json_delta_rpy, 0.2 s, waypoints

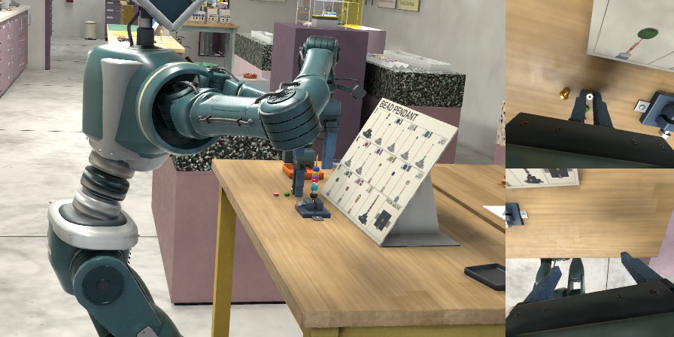R 297 -301 1054, 0 -1 -100, 0 -100 1, 110. L 480 97 864, 0 0 -100, -22 -98 0, 13. Base. Camera -439 -1637 1383, 40 89 -23, 92 -40 6

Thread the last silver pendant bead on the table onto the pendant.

{"right": {"position": {"x": 0.4, "y": 0.0, "z": -0.1}}, "left": {"grip": 0.08}, "base": {"forward": 0.0, "left": -0.1, "turn_left": 0.0}}
